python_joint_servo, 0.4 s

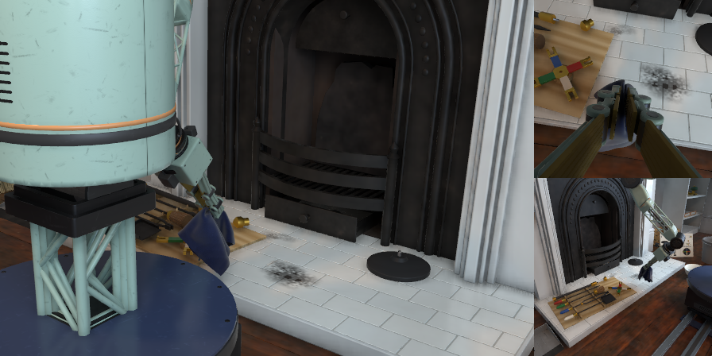R joints -30 101 125 18 -83 -159, 527 171 252, 64 2 -76, 3 -100 -1, 9. Torso joints 9. Base. Camera -618 -772 794, 79 54 -30, 57 -82 3
arm.servo_j([-0.528, 1.760, 2.181, 0.311, -1.445, -2.780])
arm.gripper.move(0.009)
torso.move(0.009)
base.move(0.000, 0.000, 0.000)

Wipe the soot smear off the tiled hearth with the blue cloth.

arm.servo_j([-0.524, 1.761, 2.182, 0.305, -1.449, -2.785])
arm.gripper.move(0.006)
